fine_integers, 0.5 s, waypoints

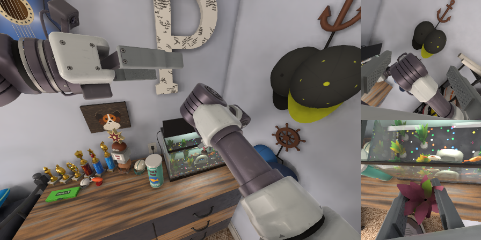R 625 -320 346, 56 17 -81, 29 -96 0, 38. L 397 -69 800, 26 -96 -7, -92 -27 30, 104. Camera 143 -28 828, 83 -27 -49, -31 -95 0
62467,-32021,34578,-28748,-4249,-9223,3774,39688,-6925,79972,15564,-8571,11488,10400

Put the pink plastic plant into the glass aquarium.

71394,-37581,38075,-29944,-892,-8854,2821,39708,-6931,79969,15560,-8583,11496,10400
